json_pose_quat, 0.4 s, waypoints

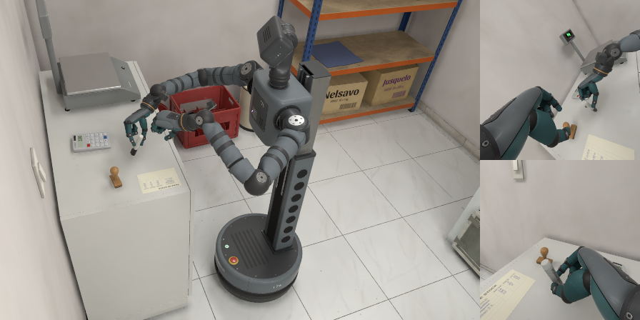R 549 -147 910, 13 59 -80, 97 9 22, 6, tips 16 30 124, 16 57 126, 7 45 65, -10 43 58, -22 41 52. L 486 -5 1053, 27 -30 -91, -62 67 -41, 22, tips 15 -21 124, 15 -73 125, 7 -44 74, -10 -40 66, -21 -39 59. Camera 770 1170 2011, -34 -67 -66, -92 38 9
{"right": {"position": [0.549, -0.147, 0.910], "rotation": [0.151, -0.615, -0.722, -0.280], "gripper": 0.006, "thumb": [0.016, 0.030, 0.124], "index": [0.016, 0.057, 0.126], "middle": [0.007, 0.045, 0.065], "ring": [-0.010, 0.043, 0.058], "little": [-0.022, 0.041, 0.052]}, "left": {"position": [0.486, -0.005, 1.053], "rotation": [0.073, -0.356, 0.911, -0.194], "gripper": 0.022, "thumb": [0.015, -0.021, 0.124], "index": [0.015, -0.073, 0.125], "middle": [0.007, -0.044, 0.074], "ring": [-0.010, -0.040, 0.066], "little": [-0.021, -0.039, 0.059]}}

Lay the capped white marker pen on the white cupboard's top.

{"right": {"position": [0.547, -0.154, 0.899], "rotation": [0.000, -0.505, -0.847, -0.166], "gripper": 0.000, "thumb": [0.016, 0.037, 0.123], "index": [0.017, 0.050, 0.124], "ring": [-0.010, 0.042, 0.057], "little": [-0.021, 0.042, 0.052]}, "left": {"position": [0.486, -0.006, 1.052], "rotation": [0.076, -0.352, 0.913, -0.194], "index": [0.015, -0.072, 0.125]}}
